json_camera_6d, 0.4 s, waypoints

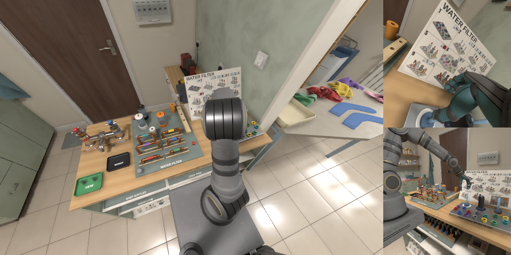R 141 -90 777, -1 63 78, 13 -77 62, 50, tips 12 8 105, 18 70 106, 3 70 105. Base. Head -19 51. Camera 1543, 0 -63 -78
{"arm": {"position": [0.141, -0.090, 0.777], "rotation": [-0.992, -0.105, 0.076, 0.130, -0.771, 0.624], "gripper": 0.050, "thumb": [0.012, 0.008, 0.105], "index": [0.018, 0.070, 0.106], "middle": [0.003, 0.070, 0.105]}, "base": [0.000, 0.000, 0.000], "head": [-0.330, 0.890]}

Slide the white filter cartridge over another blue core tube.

{"arm": {"position": [-0.030, -0.061, 0.765], "rotation": [-0.927, -0.296, 0.232, 0.376, -0.718, 0.586], "gripper": 0.050, "thumb": [0.012, 0.009, 0.105], "index": [0.018, 0.070, 0.106], "middle": [0.003, 0.070, 0.105]}, "base": [0.000, 0.000, 0.000], "head": [-0.329, 0.890]}
